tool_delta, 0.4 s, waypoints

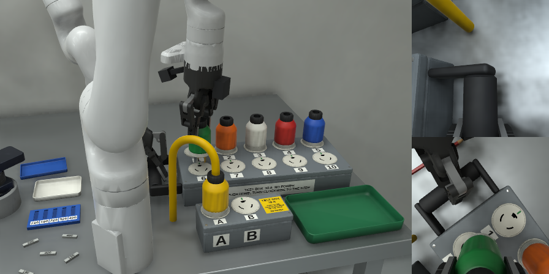R -14 406 823, -6 100 4, 46 -1 89, 47. L -115 519 817, 45 86 -23, -89 43 -14, 29. Camera 557, 0 46 89, 100 0 0

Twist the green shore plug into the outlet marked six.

R489485502501500500491 L496505505498499500471
